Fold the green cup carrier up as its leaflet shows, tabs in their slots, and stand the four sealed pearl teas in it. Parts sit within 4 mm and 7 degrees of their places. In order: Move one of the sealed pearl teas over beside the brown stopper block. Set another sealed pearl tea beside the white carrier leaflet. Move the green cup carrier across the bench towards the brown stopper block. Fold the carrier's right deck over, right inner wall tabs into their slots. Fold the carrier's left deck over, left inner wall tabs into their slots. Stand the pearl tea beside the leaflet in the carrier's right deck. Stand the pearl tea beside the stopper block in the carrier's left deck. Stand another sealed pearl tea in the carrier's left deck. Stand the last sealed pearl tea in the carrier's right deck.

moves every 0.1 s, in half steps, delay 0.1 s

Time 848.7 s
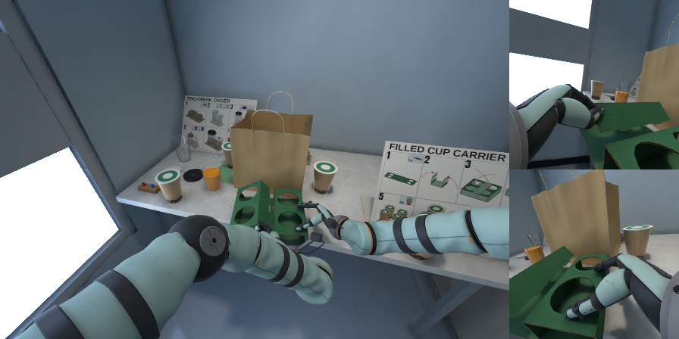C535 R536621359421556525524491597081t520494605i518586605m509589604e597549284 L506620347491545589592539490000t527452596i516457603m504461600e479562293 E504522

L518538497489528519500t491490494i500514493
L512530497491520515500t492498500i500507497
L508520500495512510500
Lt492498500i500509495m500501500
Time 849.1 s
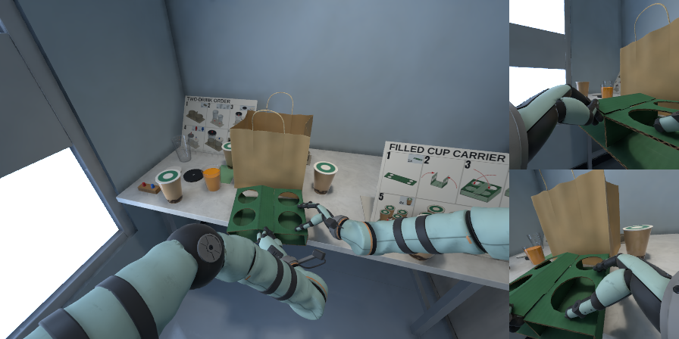C535 R536621359421556525524491597081t520494605i518586605m509590604e597550284 L510626347500551586582550471000t526442590i516466599m504464599e477567293 E504522

hold
L500508500t487522515i501491506m499494506
hold
L500504500498500494500t488528514i501487505m499488505
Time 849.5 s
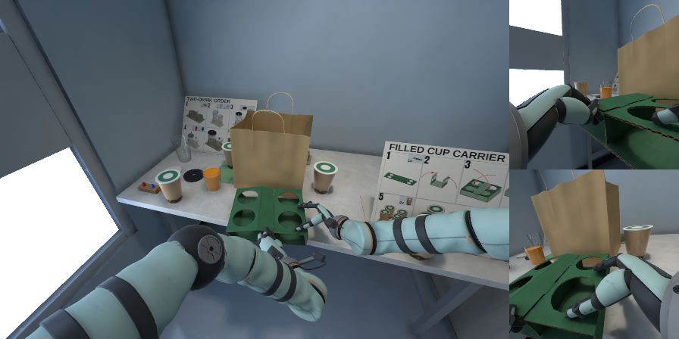C535 R536621359421556525524491597081t520494605i518586605m509590604e597550284 L510626347500551586581551470000t527443593i516462602m504461603e477567293 E504522

R498512498 L498500502497500488500t485532512i501489503
L496492500497500480500t481537511i501487502
R498514498 L494484498494502468500t478541511i502484504m500498500
L492476494494502458500t476545508i502478504m500496499
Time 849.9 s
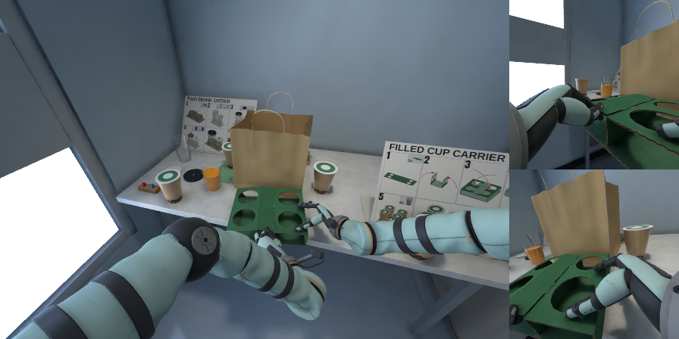C535 R536621359421556525524491597081t520494605i518586605m509590604e597550284 L509624346505552585586542470000t527453597i517463601m503452606e475565295 E504522

L487474491493500448500t473548504i503469505m500491500
L485472485491500438500t470544501i503468503
L483472479488500431500t496504499i501492500
L481474479488498425500t508485501i499505500m500498500
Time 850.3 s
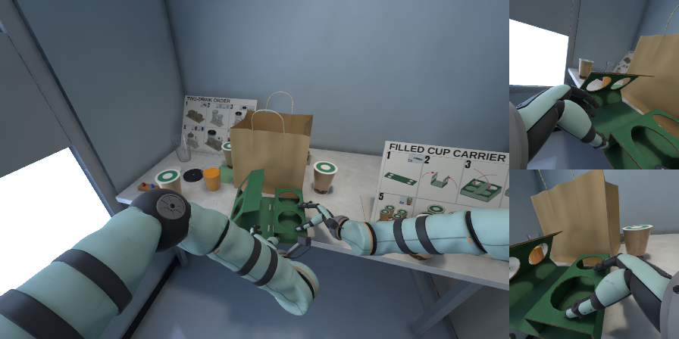C535 R536621359421556525524491597081t521493604i519586605m509590604e597550284 L507618343526549583595503468048t501499603i519433605m503444605e465555300 E504522

L481478483486498421500t511481502i498510500
L483480491486498419500
L484482497483496417500t503494500
L486484501481496417500i500501500
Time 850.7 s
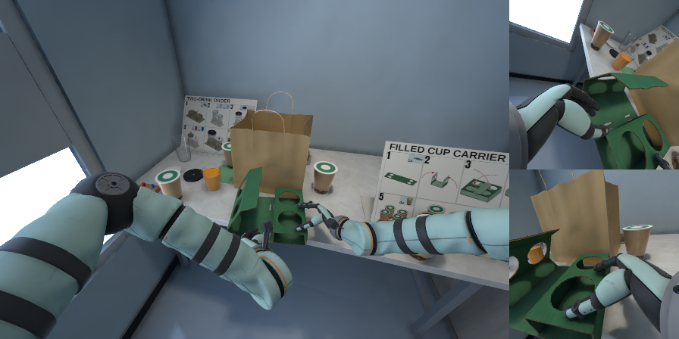C535 R536621359421556525524491597081t521493604i519586605m509590604e597550284 L504613340549532581581448472026t511481605i517442605m503443605e446549303 E504522

L488486503481498417500
L488486503483498417500
L488484503483498417500
L488484503481498417500
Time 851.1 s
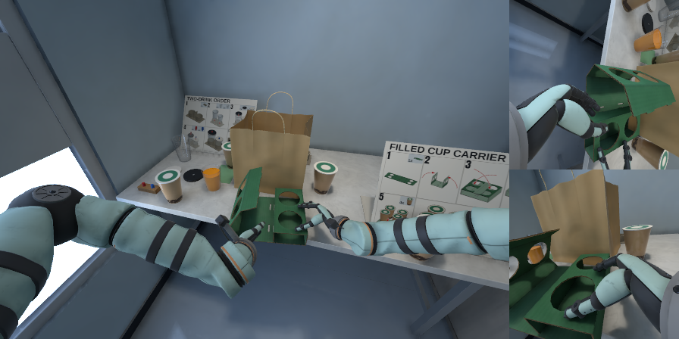C535 R536621359421556525524491597081t521493604i519586605m509590604e598550284 L502609340559507580535408482024t512479605i518442605m503442605e424553301 E504522

L488486501481498417500
L488486501484498419500
L490486503486498425500
L492490502489500437500
